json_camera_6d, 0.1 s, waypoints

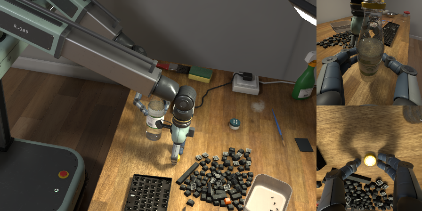R 60 170 1439, -9 79 61, 22 -58 78, 38, tips 0 -28 146, 12 27 147, -12 27 147. L -10 16 1471, 29 83 -47, -94 14 -32, 51, tips 0 35 145, 12 -33 146, -12 -33 146. Camera 1027, 9 -79 -61
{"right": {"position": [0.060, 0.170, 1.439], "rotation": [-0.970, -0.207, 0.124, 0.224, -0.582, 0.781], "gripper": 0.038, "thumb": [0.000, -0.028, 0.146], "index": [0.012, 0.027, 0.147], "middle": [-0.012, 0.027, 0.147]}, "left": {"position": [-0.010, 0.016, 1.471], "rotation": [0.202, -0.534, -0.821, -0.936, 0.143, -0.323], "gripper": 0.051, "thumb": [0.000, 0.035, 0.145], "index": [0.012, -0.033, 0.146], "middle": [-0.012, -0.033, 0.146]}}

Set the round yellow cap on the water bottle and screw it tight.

{"right": {"position": [0.061, 0.171, 1.440], "rotation": [-0.971, -0.206, 0.125, 0.224, -0.582, 0.782], "gripper": 0.037, "thumb": [0.000, -0.027, 0.145], "index": [0.012, 0.027, 0.147], "middle": [-0.012, 0.026, 0.147]}, "left": {"position": [-0.011, 0.016, 1.471], "rotation": [0.211, -0.524, -0.825, -0.934, 0.142, -0.329], "gripper": 0.037, "thumb": [0.000, 0.013, 0.139], "index": [0.012, -0.016, 0.143], "middle": [-0.012, -0.015, 0.142]}}
